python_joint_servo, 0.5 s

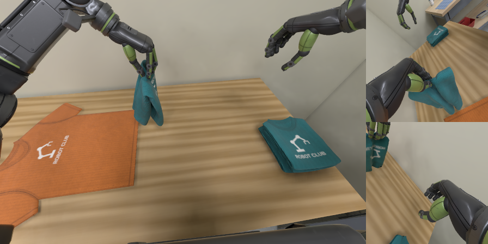R joints 94 74 -58 109 92 -75 13, 470 -308 311, 19 7 -98, 89 41 21, 44, tips 15 17 125, 21 76 125, 4 77 126, -13 77 122, -27 79 109. L joints 93 30 -66 75 114 -86 -41, 510 71 260, 0 -5 -100, 2 100 -5, 0, tips 14 -39 126, 21 -53 126, 4 -52 127, -13 -47 122, -28 -49 109. Torso joints 344. Base. Head -5 50. Camera 99 -8 508, 64 -6 -77, -9 -100 0
right.servo_j([1.639, 1.289, -1.018, 1.906, 1.603, -1.313, 0.224])
right.gripper.move(0.044)
right.move_thumb(0.015, 0.017, 0.125)
right.move_index(0.021, 0.076, 0.125)
right.move_middle(0.004, 0.077, 0.126)
right.move_ring(-0.013, 0.077, 0.122)
right.move_little(-0.027, 0.079, 0.109)
left.servo_j([1.628, 0.518, -1.153, 1.309, 1.984, -1.495, -0.708])
left.gripper.move(0.000)
left.move_thumb(0.014, -0.039, 0.126)
left.move_index(0.021, -0.053, 0.126)
left.move_middle(0.004, -0.052, 0.127)
left.move_ring(-0.013, -0.047, 0.122)
left.move_little(-0.028, -0.049, 0.109)
torso.move(0.344)
base.move(0.000, 0.000, 0.000)
head.move(-0.088, 0.872)

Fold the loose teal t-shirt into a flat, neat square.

right.move_middle(0.004, 0.076, 0.126)
right.move_little(-0.027, 0.080, 0.109)
left.servo_j([1.631, 0.518, -1.146, 1.297, 1.984, -1.490, -0.701])
left.move_thumb(0.018, -0.070, 0.112)
left.move_index(0.019, -0.035, 0.119)
left.move_middle(0.005, -0.042, 0.122)
left.move_little(-0.028, -0.050, 0.109)
head.move(-0.090, 0.872)
